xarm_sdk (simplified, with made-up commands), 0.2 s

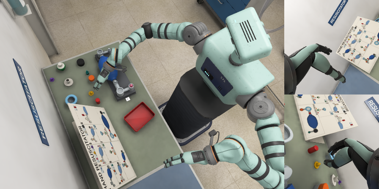R 586 -333 98, 40 -7 -91, 82 47 33, 25, tips 13 21 104, 20 58 105, 6 58 105. L 519 214 365, 42 -2 -91, -83 39 -39, 81, tips 13 10 103, 20 -89 104, 6 -89 105. Base. Camera 719 159 1156, -27 -28 -92, -84 54 8
right.set_servo_cartesian([586.4, -332.7, 98.4, 160.2, 14.2, 114.7])
right.set_gripper_position(265)
right.move_thumb(12.7, 20.6, 104.2)
right.move_index(19.7, 58.3, 105.1)
right.move_middle(5.7, 58.4, 105.0)
left.set_servo_cartesian([519.3, 214.1, 364.9, -156.6, 8.3, -111.5])
left.set_gripper_position(850)
left.move_thumb(12.7, 10.4, 103.3)
left.move_index(19.8, -88.9, 104.3)
left.move_middle(5.5, -89.4, 105.3)
base.move(0.0, 0.0, 0.0)

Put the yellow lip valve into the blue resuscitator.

right.set_servo_cartesian([608.0, -347.9, 85.1, 158.2, 15.0, 112.4])
right.set_gripper_position(266)
right.move_thumb(12.8, 20.7, 104.2)
right.move_index(19.7, 58.4, 105.1)
right.move_middle(5.7, 58.5, 104.9)
left.set_servo_cartesian([519.0, 214.0, 365.0, -156.6, 8.2, -111.5])
left.move_thumb(12.7, 10.2, 103.3)
left.move_index(19.8, -89.0, 104.3)
